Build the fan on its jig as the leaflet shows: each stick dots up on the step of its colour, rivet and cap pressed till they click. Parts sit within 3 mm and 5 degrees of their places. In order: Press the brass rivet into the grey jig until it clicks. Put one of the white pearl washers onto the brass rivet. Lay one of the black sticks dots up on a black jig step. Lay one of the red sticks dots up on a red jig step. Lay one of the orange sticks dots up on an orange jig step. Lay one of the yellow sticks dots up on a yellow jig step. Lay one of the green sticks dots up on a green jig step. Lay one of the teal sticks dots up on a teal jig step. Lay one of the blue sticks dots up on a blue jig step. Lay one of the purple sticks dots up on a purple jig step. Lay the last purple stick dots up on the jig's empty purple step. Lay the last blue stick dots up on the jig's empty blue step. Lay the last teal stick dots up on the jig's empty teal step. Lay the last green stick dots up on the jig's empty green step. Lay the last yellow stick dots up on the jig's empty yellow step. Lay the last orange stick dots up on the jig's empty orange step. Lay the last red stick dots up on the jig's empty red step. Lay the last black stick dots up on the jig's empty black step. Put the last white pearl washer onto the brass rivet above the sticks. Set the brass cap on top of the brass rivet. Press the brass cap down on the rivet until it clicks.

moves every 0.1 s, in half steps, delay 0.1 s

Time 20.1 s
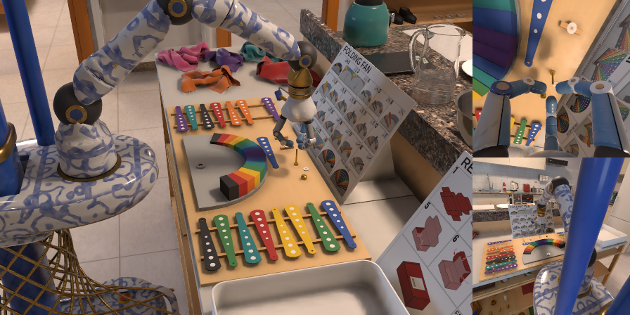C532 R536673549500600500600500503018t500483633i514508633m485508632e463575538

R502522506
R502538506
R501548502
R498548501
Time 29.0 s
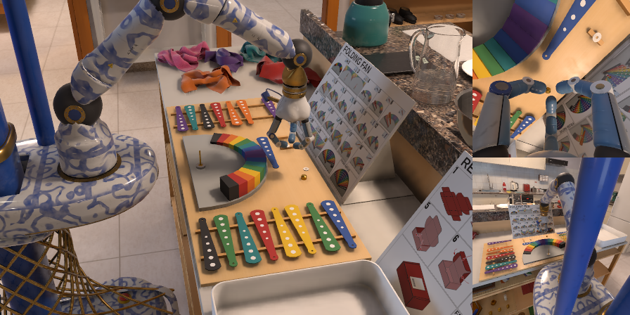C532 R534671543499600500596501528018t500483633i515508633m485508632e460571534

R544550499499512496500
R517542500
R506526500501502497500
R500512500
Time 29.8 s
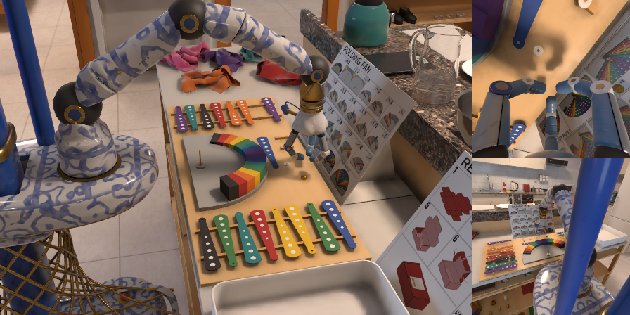C532 R543680544500600500598500519018t500483633i515508633m485508632e470582535

hold
hold
R489480506500492500500
R477462513500482500500
R455458523500466500500
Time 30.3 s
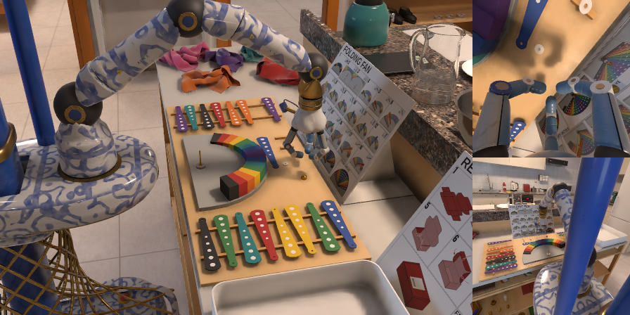C532 R541677544500600500597500524018t500483633i515508633m485508632e469581535

R441470530500456500500
R450504525501462502500
R468536518501474502500
R486542509
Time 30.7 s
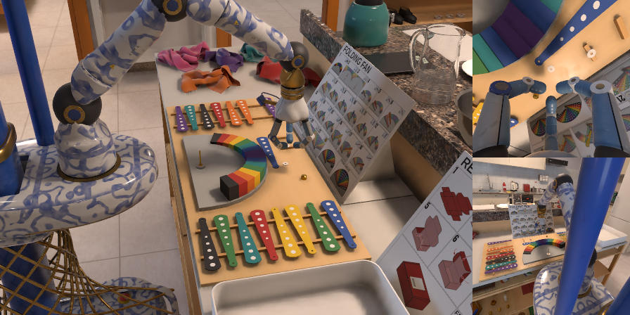C532 R531675550501600500587499549018t500483633i515508633m485508632e461572535

R494526502
R497512499
hold
hold
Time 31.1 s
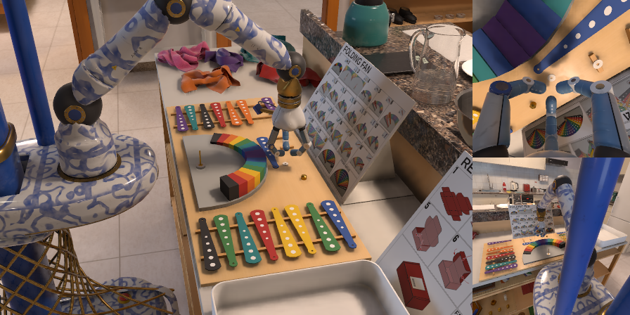C532 R529680550500600500586500552018t500483633i515508633m485508632e462573535

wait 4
R500496500500508500500
R500494500500520500500
R500494500498540501500
R498494501498556501500
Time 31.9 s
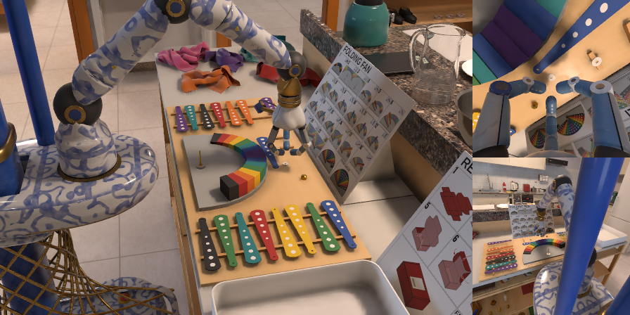C532 R529679550500600500589500545018t500483633i515508633m485508632e462573536

R499496503500564500500
R498496501500568500500
R498498501500570500500
R498498501500568500500
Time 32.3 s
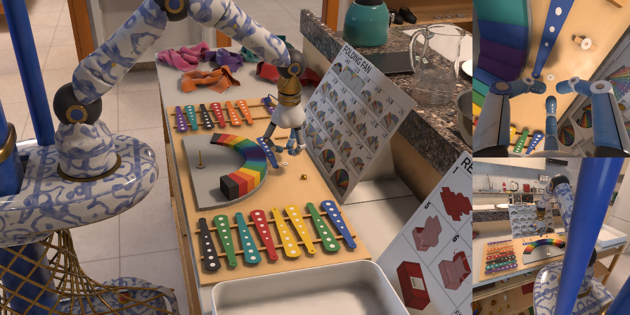C532 R529679551500600500600500500018t500483633i515508633m485508632e461573540

R498502501500558500500
R498506501500546500500
R498508501500528500500
R500508500
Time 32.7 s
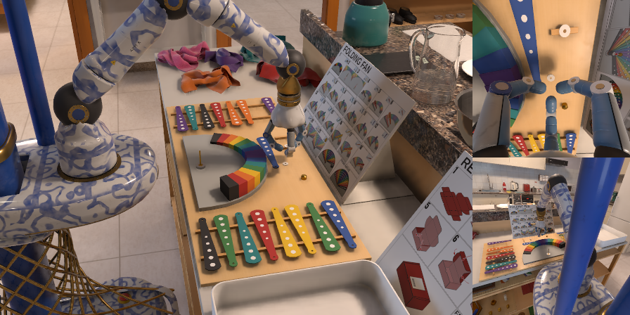C532 R529679551500600500590500456018t500483633i515508633m485508632e460573543

R500504500499502498500
hold
R500498500500500500500
hold
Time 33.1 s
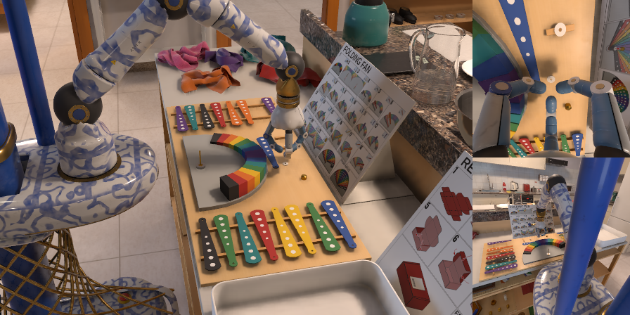C532 R529680551500600500588500452018t500483633i515508633m485508632e460573544

R500500500
hold
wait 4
R500516500
R500532500
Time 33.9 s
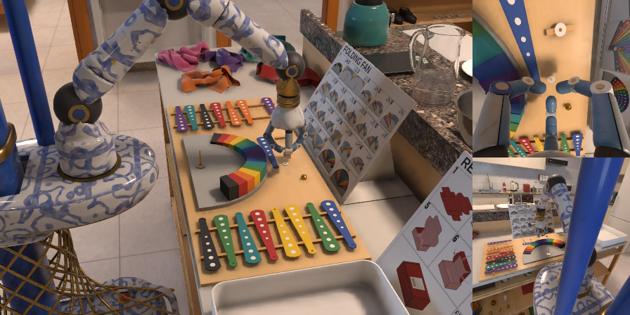C532 R529680551500600500588500452018t500483633i515508633m485508632e461573544

R498538501
R498536501
R500526500
R500514500
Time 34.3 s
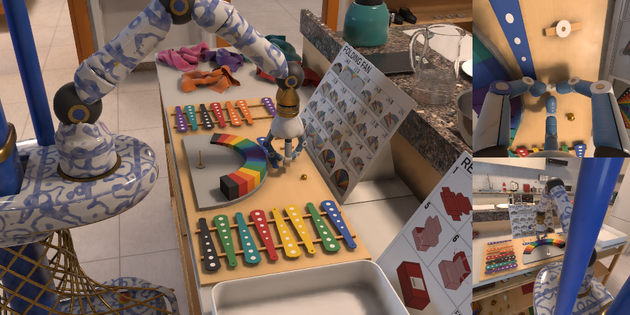C532 R529688551500600500588500452018t500483633i515508633m485508632e463577544

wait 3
Rm500500501
Ri500501501
Rt500500501
hold
hold
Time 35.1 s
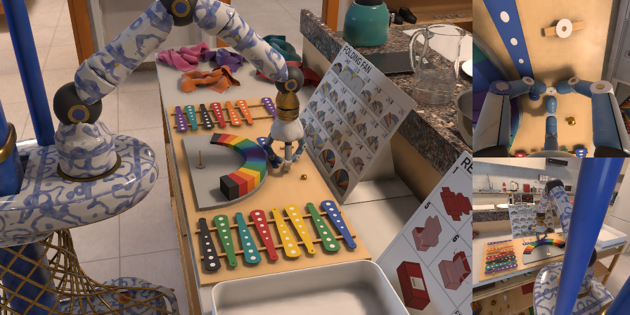C532 R529689551500600500588500452018t500483633i515508633m486509633e464577544

hold
R499502498
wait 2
Rt500505500i496498500m504497500
hold
Rt500505500i495497500m505497500
Rt500505500i495497500m505497500
Rt500500499i499500500m501500500
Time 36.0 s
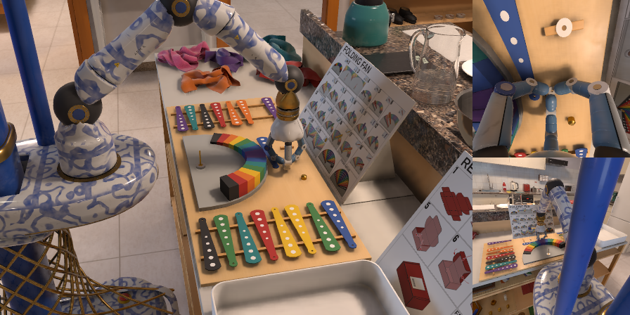C532 R529689551500600500588500452010t500488633i512507633m489506633e464577544

Rt500502498i497498497m503498497
Rt500503496i495497495m505497495
Ri495497496
R498494501t500503498
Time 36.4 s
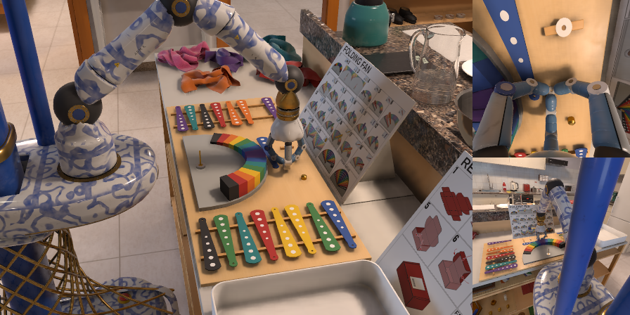C532 R529689551500600500588500452010t500488633i512507633m489506633e464577544

R498482501m505498497
R500466500
R500450500
R497440499500498500500
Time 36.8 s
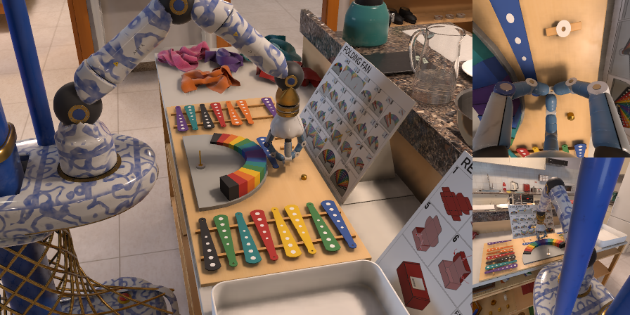C532 R529685551500600500588500452010t500487632i512506632m489506632e462576544

R493436498500494500500
R473444497500482500500
R442460494499460503500
R416476491499442503500
